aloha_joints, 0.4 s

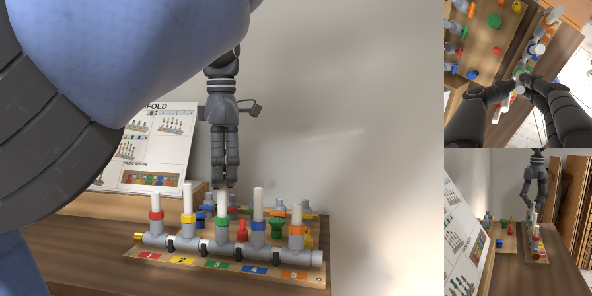R joints 135 30 -119 129 -63 26 -34, 574 -106 1006, 1 0 -100, -78 -62 0, 5, tips 0 -15 176, 15 11 177, -15 15 178. Torso joints 568. Camera -35 -471 1168, 85 51 -14, 51 -86 -1
[2.358, 0.532, -2.085, 2.252, -1.096, 0.461, -0.589, 0.03, 0.000, -0.015, 0.176, 0.015, 0.011, 0.177, -0.015, 0.015, 0.178, 0.568]

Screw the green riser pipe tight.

[2.332, 0.545, -2.050, 2.250, -1.133, 0.456, 0.165, 0.00, 0.000, 0.001, 0.168, 0.015, -0.001, 0.172, -0.015, 0.001, 0.172, 0.568]
